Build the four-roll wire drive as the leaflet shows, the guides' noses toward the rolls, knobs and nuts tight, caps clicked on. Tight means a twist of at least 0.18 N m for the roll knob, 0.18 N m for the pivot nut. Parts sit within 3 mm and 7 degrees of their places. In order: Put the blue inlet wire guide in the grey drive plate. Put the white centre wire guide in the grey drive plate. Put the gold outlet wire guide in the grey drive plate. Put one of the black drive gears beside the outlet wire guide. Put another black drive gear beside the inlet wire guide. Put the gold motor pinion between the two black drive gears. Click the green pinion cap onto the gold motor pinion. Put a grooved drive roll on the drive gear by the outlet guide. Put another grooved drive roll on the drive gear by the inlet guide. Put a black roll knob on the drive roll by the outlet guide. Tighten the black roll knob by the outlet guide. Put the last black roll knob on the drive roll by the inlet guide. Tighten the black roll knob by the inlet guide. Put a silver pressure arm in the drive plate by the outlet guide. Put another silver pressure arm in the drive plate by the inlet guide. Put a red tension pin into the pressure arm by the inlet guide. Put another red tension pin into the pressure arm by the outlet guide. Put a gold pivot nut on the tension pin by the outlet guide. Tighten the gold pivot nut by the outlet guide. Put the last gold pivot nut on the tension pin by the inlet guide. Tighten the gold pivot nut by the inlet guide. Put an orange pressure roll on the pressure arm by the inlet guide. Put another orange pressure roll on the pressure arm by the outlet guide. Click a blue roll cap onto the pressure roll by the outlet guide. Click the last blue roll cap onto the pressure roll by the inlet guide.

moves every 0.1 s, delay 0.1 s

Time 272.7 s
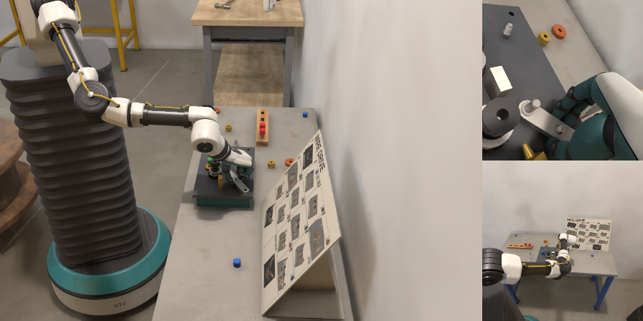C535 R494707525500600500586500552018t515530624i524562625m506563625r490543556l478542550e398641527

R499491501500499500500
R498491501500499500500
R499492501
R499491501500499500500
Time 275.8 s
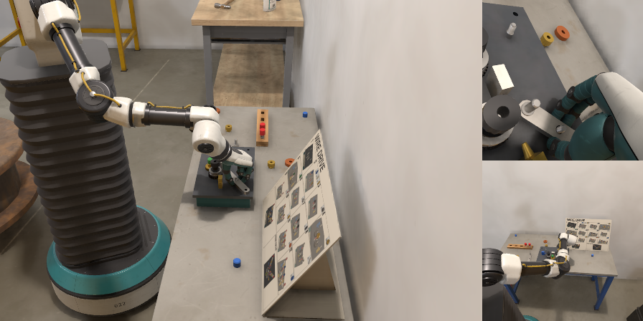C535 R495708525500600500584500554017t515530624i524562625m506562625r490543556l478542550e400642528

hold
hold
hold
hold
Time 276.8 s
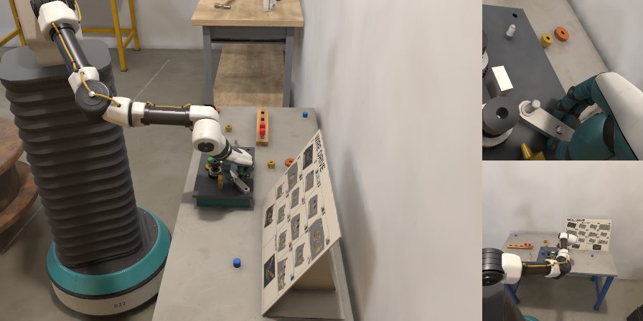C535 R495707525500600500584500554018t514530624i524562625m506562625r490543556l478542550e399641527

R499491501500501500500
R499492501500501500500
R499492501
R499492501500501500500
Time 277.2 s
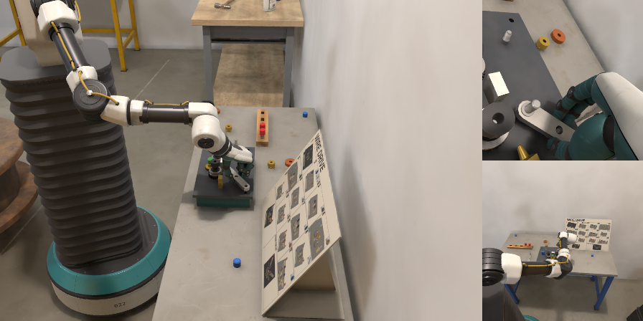C535 R495704525500600500585500553018t514530624i524562625m506562625r490543556l478542550e398640526

R499492501
R498496501500501500500
R497501500
R498504500
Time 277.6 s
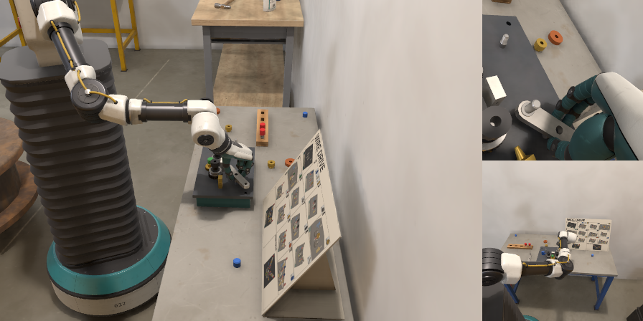C535 R495702525500600500585500552018t514530624i524562625m506562625r490543556l478542550e398639524

R499504501
R499504501
R499504501
R499504501
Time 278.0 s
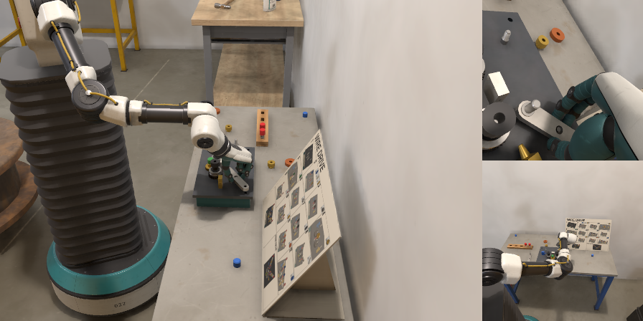C535 R494705525499600500585500552018t514530624i524562625m506562625r490543556l478542550e398640525

R499504501
R499504501
R498504501
R498506501
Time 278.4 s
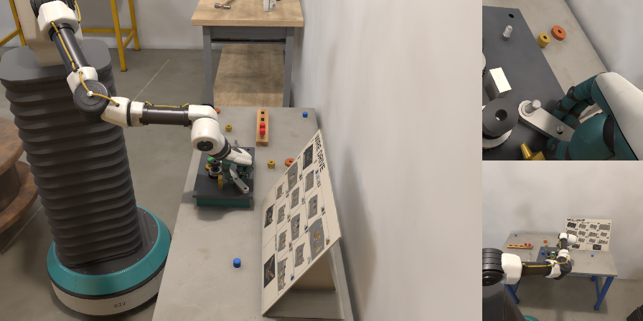C535 R494707525500600500585500552017t514529624i524562625m506562625r490543556l478542550e398641527

R498507501
R499506501
R499498501500500500500
hold
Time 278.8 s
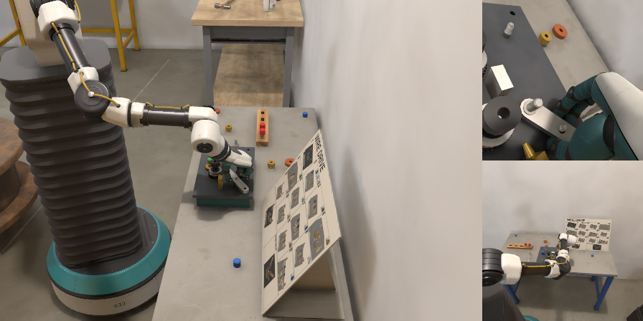C535 R494708525500600500585500552017t515530624i524562625m506562625r490543556l478542550e399642528

hold
hold
hold
hold
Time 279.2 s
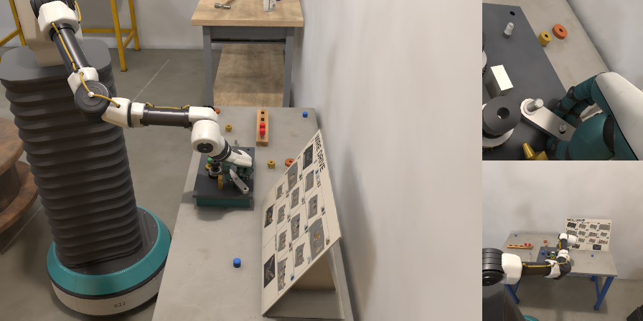C535 R494708525500600500585500552017t515530624i524562625m506562625r490543556l478542550e399641527

hold
R498497501
R498494501
R499492501
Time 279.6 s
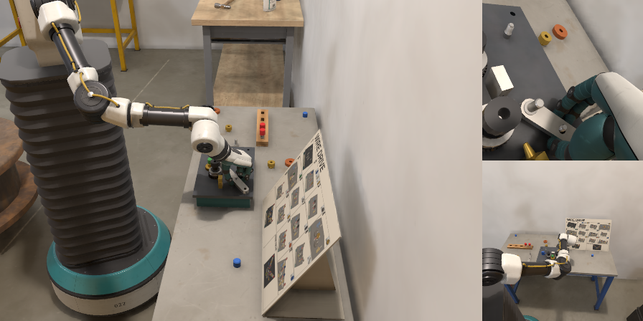C535 R494708525500600500585500552017t514530624i524562625m506562625r490543556l478542550e398641527

R499491501
R499491501
R499492501
R499492501
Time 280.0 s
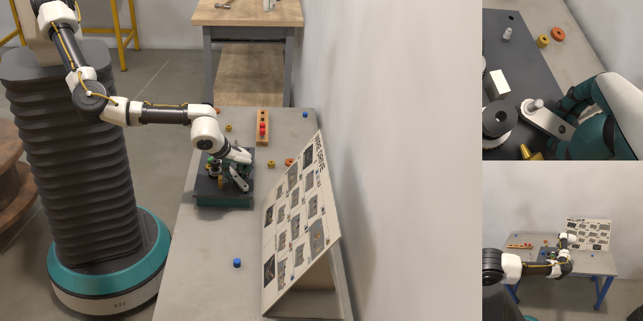C535 R494705525500600500585500552017t514530624i524562625m506562625r490543556l478542550e398640526

R499495501
R500499501
R500503502
R500504502
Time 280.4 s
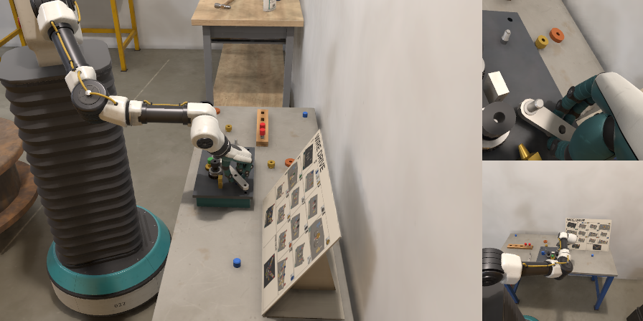C535 R494705525500600500585500552017t514530624i524562625m506562625r490543556l478542550e398640525

R499504501
R499504501
R499504501
R499504501500499500500
